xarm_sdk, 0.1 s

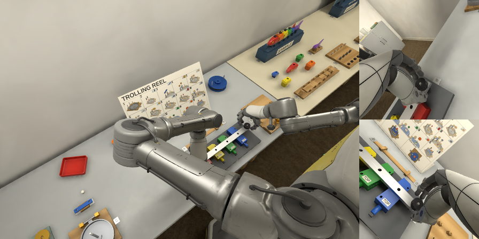R 437 -195 70, 0 -1 -100, 97 25 0, 40, tips 14 22 134, 26 79 135, 7 78 135, -11 43 71. L 433 139 73, 0 0 -100, 86 -51 0, 40, tips 14 -22 134, 26 -78 136, 7 -79 136, -11 -44 71. Base. Camera 157 421 952, 47 -35 -81, -60 -80 -1
right.set_servo_cartesian([436.9, -195.2, 70.5, -179.8, 0.8, 104.3])
right.set_gripper_position(327)
right.move_thumb(14.0, 22.5, 134.1)
right.move_index(25.8, 78.6, 135.0)
right.move_middle(7.1, 78.5, 135.1)
right.move_ring(-10.5, 43.2, 70.6)
left.set_servo_cartesian([433.1, 139.3, 72.6, 179.9, -0.3, 59.1])
left.set_gripper_position(329)
left.move_thumb(13.9, -22.3, 134.0)
left.move_index(26.1, -78.4, 135.8)
left.move_middle(6.9, -78.9, 135.5)
left.move_ring(-10.6, -43.5, 70.6)
base.move(0.0, 0.0, 0.0)

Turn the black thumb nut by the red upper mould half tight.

right.set_servo_cartesian([436.1, -195.5, 71.4, -179.8, 0.0, 132.8])
right.set_gripper_position(325)
right.move_thumb(13.9, 23.3, 134.1)
right.move_middle(7.1, 78.0, 135.1)
right.move_ring(-10.5, 43.0, 70.8)
left.set_servo_cartesian([433.6, 139.3, 71.9, 180.0, 0.1, 87.6])
left.set_gripper_position(328)
left.move_thumb(13.7, -22.0, 134.0)
left.move_middle(7.0, -78.5, 135.5)
left.move_ring(-10.5, -43.5, 70.8)
base.move(-0.1, -0.2, 0.0)
